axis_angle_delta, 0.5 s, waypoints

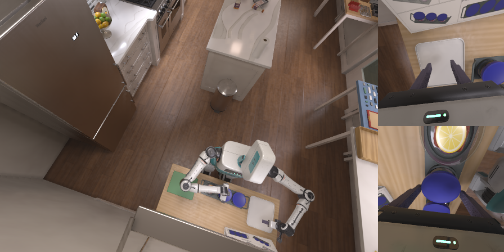R 290 28 147, 2 35 -94, -100 5 0, 128. L 410 398 212, -1 0 -100, -1 -100 0, 62. Base. Camera 397 -417 1704, -38 -4 -92, -28 96 8

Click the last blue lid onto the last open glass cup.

right position: 0.3 -0.1 2.2; rotation: -0.72 0.66 0.22 0.2
left position: 0.0 0.0 0.0; rotation: -0.25 -0.63 -0.73 0.3
base: 0.0 0.0 0.0
